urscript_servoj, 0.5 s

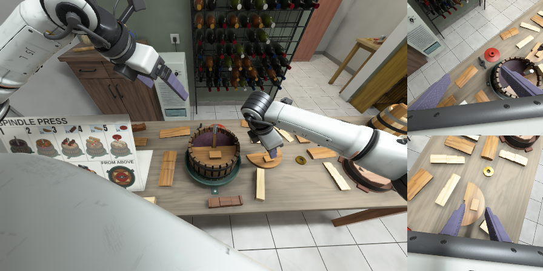R joints 80 5 -93 78 -122 100 122, 533 -59 108, 30 -36 -88, -75 -66 1, 50. L joints 65 73 -37 130 -102 94 45, 453 309 315, 54 -5 -84, -9 -100 0, 128. Torso joints 380. Base. Camera 140 33 565, 58 27 -76, 43 -91 0
servoj([1.3935, 0.0838, -1.6217, 1.3687, -2.1373, 1.7494, 2.1250]) # right
rq_move(156) # right
servoj([1.1265, 1.2753, -0.6490, 2.2669, -1.7805, 1.6350, 0.7793]) # left
rq_move(0) # left
set_torso([0.380])
set_base([0.000, 0.000, 0.0000])

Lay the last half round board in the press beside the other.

servoj([1.3261, 0.0635, -1.6696, 1.2544, -2.2004, 1.6841, 2.1725]) # right
servoj([1.1261, 1.2758, -0.6488, 2.2668, -1.7800, 1.6340, 0.7789]) # left
